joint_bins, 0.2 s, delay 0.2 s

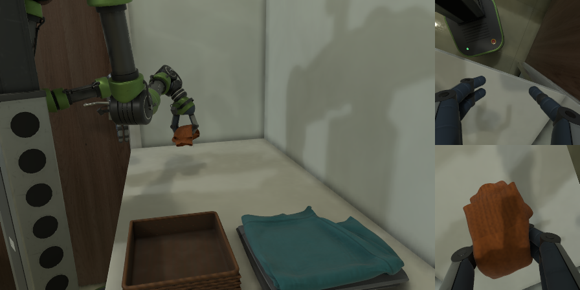R joints -37 6 99 -42 -108 -93, 449 -34 145, 0 0 -100, -46 89 0, 14, tips 0 -16 146, 12 14 147, -12 15 147. L joints -15 -24 124 -40 -95 -100, 321 230 127, 0 0 -100, 34 94 0, 72, tips 0 45 146, 12 -44 146, -12 -44 147. Torso joints 723. Base. Camera -341 -989 469, 68 67 -28, 70 -72 -3

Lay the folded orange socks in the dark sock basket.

128 128 128 128 128 128 22 128 128 128 128 128 128 128 128 128 128 128 128 128 128 128 147 128 128 128 128 128 128 128 128 128 128 126 126 125
